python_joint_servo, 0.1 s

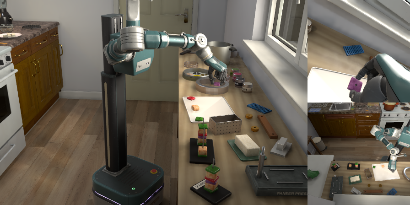R joints 119 36 -111 106 84 -53 59, 561 -8 986, -4 11 -99, 95 32 0, 15, tips 15 25 125, 15 65 125, 7 45 63, -10 43 56, -22 42 51. Torso joints 587. Base. Camera 1142 -1424 1500, -51 77 -38, 83 56 1
arm.servo_j([2.074, 0.630, -1.929, 1.846, 1.471, -0.931, 1.021])
arm.gripper.move(0.015)
arm.move_thumb(0.015, 0.025, 0.125)
arm.move_index(0.015, 0.065, 0.125)
arm.move_middle(0.007, 0.045, 0.063)
arm.move_ring(-0.010, 0.043, 0.056)
arm.move_little(-0.022, 0.042, 0.051)
torso.move(0.587)
base.move(0.000, 0.000, 0.000)

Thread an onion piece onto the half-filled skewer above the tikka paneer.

arm.servo_j([2.121, 0.708, -1.988, 1.831, 1.447, -0.983, 1.093])
arm.gripper.move(0.000)
arm.move_thumb(0.016, 0.035, 0.122)
arm.move_index(0.016, 0.057, 0.123)
arm.move_ring(-0.010, 0.044, 0.056)
arm.move_little(-0.021, 0.042, 0.051)
